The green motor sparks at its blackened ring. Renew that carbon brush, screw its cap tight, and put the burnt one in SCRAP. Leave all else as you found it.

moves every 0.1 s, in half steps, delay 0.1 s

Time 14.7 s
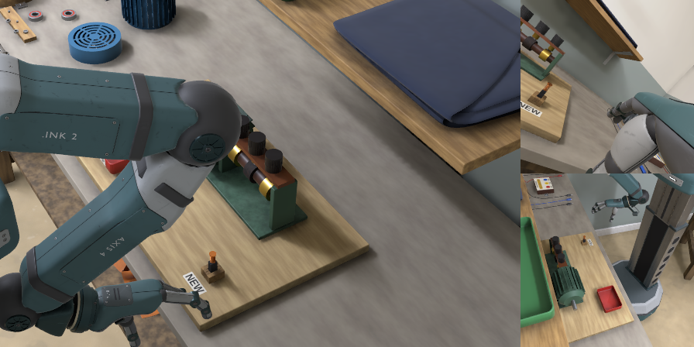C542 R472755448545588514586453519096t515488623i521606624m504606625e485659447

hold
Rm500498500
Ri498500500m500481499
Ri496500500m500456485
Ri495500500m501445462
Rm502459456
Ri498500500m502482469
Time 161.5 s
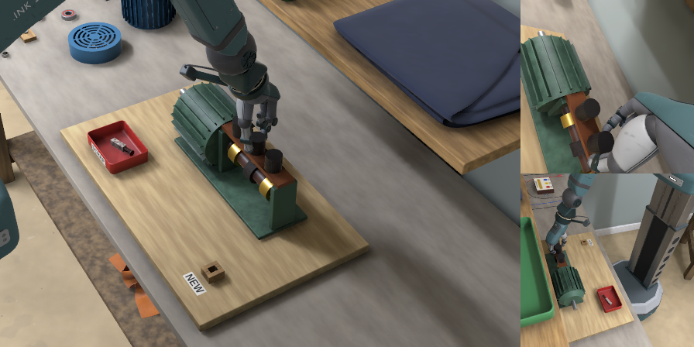C542 R505740536509597479544515589022t514521624i515572626m507543570e459609485

R489502499500450459500m500500504
R493502498502466468500
R498502499502484483500
hold
hold
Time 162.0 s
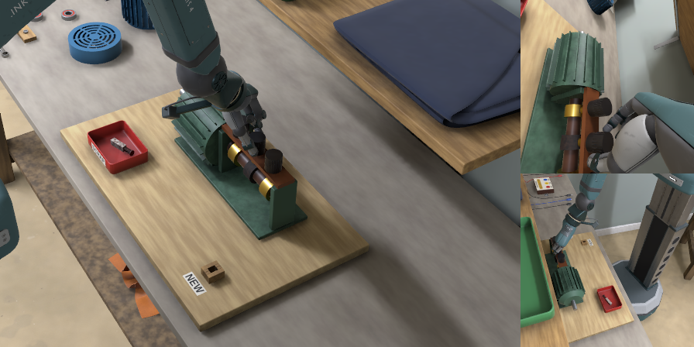C542 R504740536537592486521506598022t515521624i515572626m507543574e458609486

hold
Rt500505500i500495500
hold
Rt500505500i500494500
Rt500505500i500494500
Rt500500499i500499500
Rt500509498i501490497m500500499
Rt502519494i503481493m500500497
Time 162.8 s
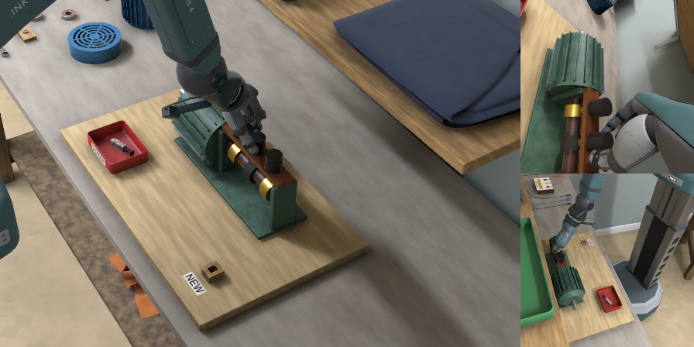C542 R504741536537592486521506598013t515526624i515566625m507543573e458609486

Rt502526491i504475490
Rt502525492i504476491m500500497
R498498501501500502500i504476491m500500497
R498498501499504504500m500500497
R502498499504516514500m500500497
R504498499508530523500
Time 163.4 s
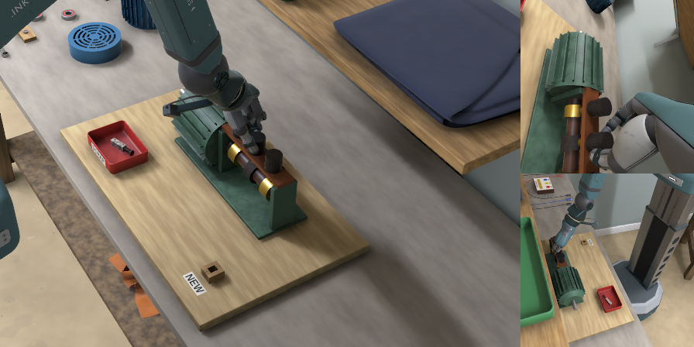C542 R505741536531594485526507596012t515527624i516565625m507543568e458609486

R506498498512548532500m500500497
R508498498518562539500
R509498496524570537500t506525492m500500497
R508498492527572534500
R506498490533572531500t509525492m500501498
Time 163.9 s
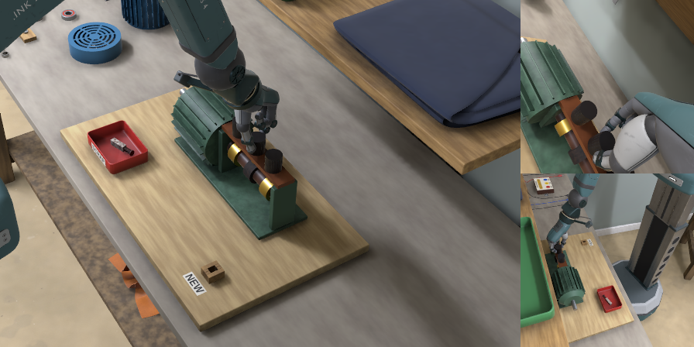C542 R505741536493600498572506569011t509528624i517565625m507544564e460609484

R505500488536570526500t511524492
R503500489534560520500
R503500489531546515500t514524492m500501499
R501500489523534510500
R502500491518524506500t515523492
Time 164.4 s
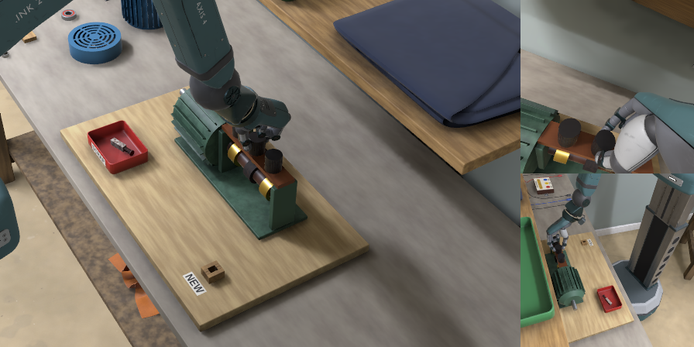C542 R505740536483593532596507529011t508529623i518565625m507545562e462610483

R502500493511512501500
Rt517523492
hold
R503500495t518523492
Rt514518495i500480493
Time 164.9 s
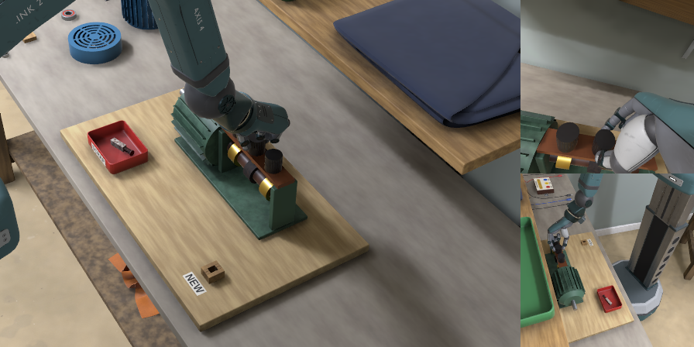C542 R505740536484591537597507525011t513529623i518565625m507545562e462610483

Rt500506498i500494498
R502496493t492499499i501501500
Rt493497499i501503500
R502494493t495496499i501505500
R503488497494494500500t500484501i499515500m500499505
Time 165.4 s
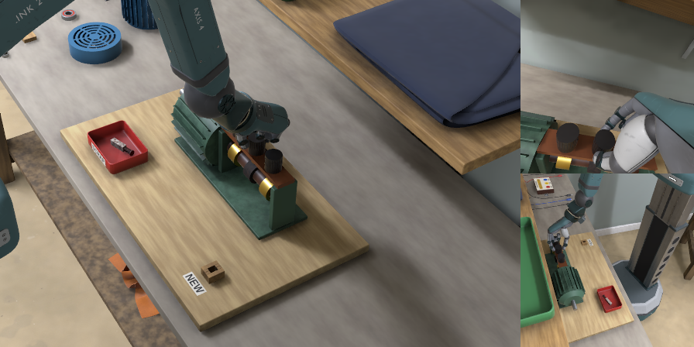C542 R505740535484591538597507524016t509526623i518570626m507545562e462610482

R502478501486484495500t504486501i498515499m500498507
R499464504481474490500t505490501i497508500m500499508
R494454502478466487500t504497501i498501500m500500506
R477448481485462473500t503499500m500500505
R455446460498462459500t502500500
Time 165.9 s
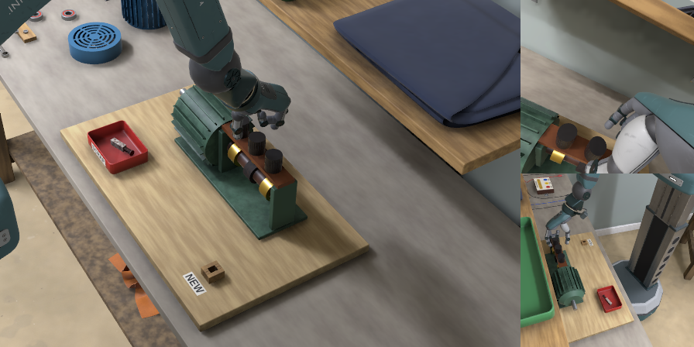C542 R503730533489597520588500547035t514513624i515581626m507544572e459600480

R436452444509466448500
R428458438515472445500
R435466442516478450500
R446474452514484457500
R460482465510490468500
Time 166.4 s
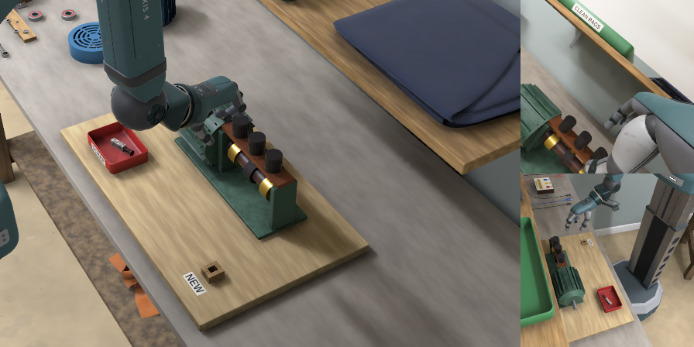C542 R489719519528591531565458564034t515513624i515581626m507543574e455595479

R473488476507494480500
R487494489503496489500
hold
hold
R500500500
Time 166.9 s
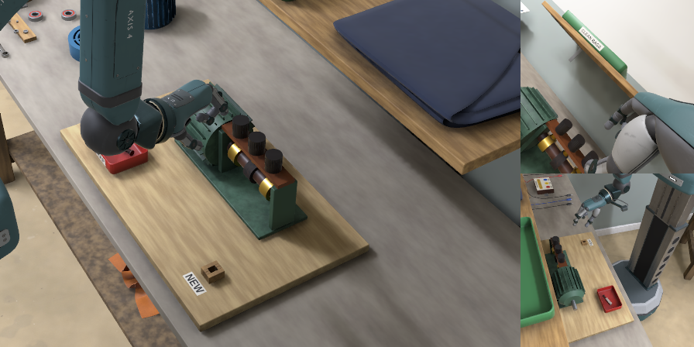C542 R486717516536587535558450564034t515513624i515581626m507543574e456597480

hold
hold
R500500500
hold
hold
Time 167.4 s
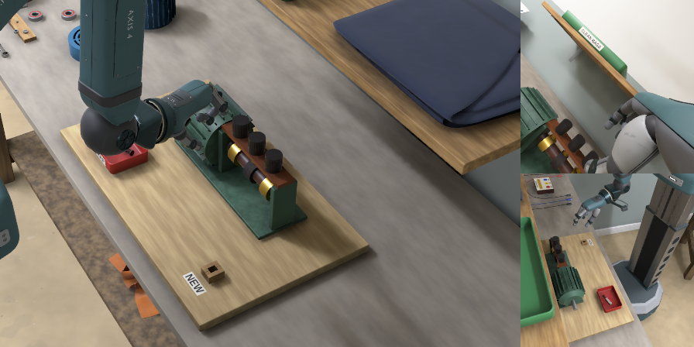C542 R485717516536587535558450564034t515513624i515581626m507543574e456597480

hold
hold
hold
hold
hold
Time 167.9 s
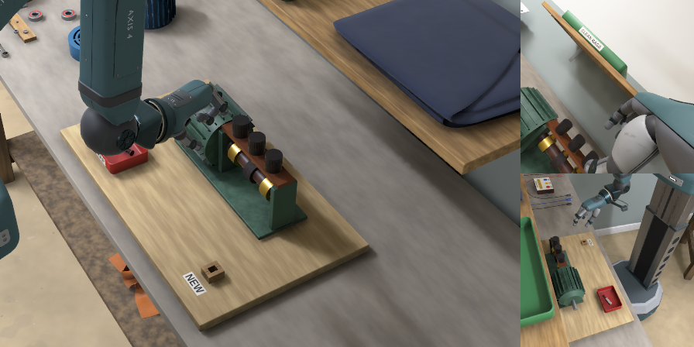C542 R485717516536587535558450564034t515513624i515581626m507543574e456597480

done
